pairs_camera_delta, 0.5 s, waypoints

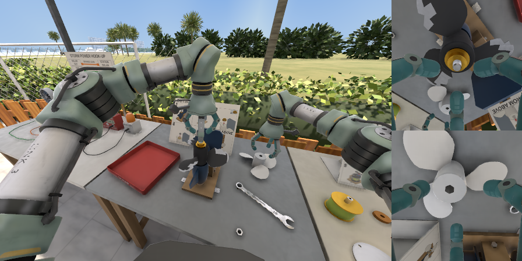R 334 93 632, 0 85 52, -74 35 -58, 70, tips 0 -43 145, 37 22 145, -38 22 145. L 18 17 462, 0 85 52, -85 -28 46, 42, tips 0 29 133, 25 -15 133, -25 -14 133. Base. Camera 535, 0 -85 -52

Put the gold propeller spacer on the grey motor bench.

R: position x=+0 y=+0 z=+0 grip=-1 thumb thumb_x=+0 thumb_y=+0 thumb_z=+0 index index_x=-1 index_y=+0 index_z=+1 middle middle_x=+0 middle_y=+0 middle_z=+0 | L: position x=+1 y=+32 z=+21 grip=-1 thumb thumb_x=+0 thumb_y=+0 thumb_z=+0 index index_x=+0 index_y=+1 index_z=+0 middle middle_x=+1 middle_y=+0 middle_z=+0 | base forward=+0 left=+0 turn_left=+0.0
